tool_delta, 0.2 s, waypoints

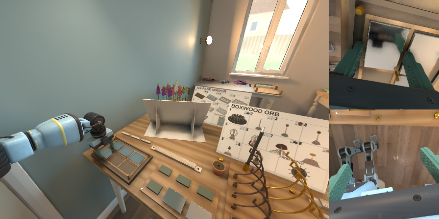R 341 138 -14, 0 100 0, 96 0 -29, 110. L -328 492 474, 4 100 4, 53 -5 85, 64. Base. Head 17 26. Camera 513, 0 44 90, 100 0 0

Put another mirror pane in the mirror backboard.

R500500500 L498501484500500500501 B500500500 E499500
